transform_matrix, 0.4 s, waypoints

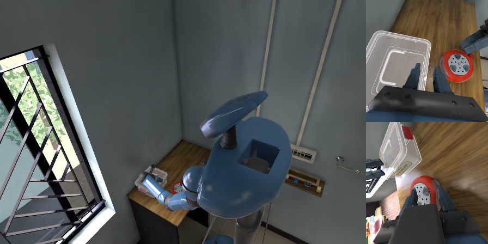R 468 -212 80, 61 39 -69, -12 -81 -57, 52. L 609 -71 134, 3 -65 -76, -100 -4 0, 34. Base. Camera -312 838 1571, 48 -66 -58, -83 -55 -6
right matrix: 0.781 -0.123 0.613 0.468 -0.434 -0.812 0.390 -0.212 0.450 -0.570 -0.687 0.080; gripper: 0.052
left matrix: 0.035 -0.999 0.026 0.609 -0.761 -0.044 -0.647 -0.071 0.648 0.003 -0.762 0.134; gripper: 0.034
base: 0.000 0.000 0.000

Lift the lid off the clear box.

right matrix: 0.780 -0.104 0.617 0.467 -0.416 -0.823 0.387 -0.212 0.467 -0.559 -0.685 0.063
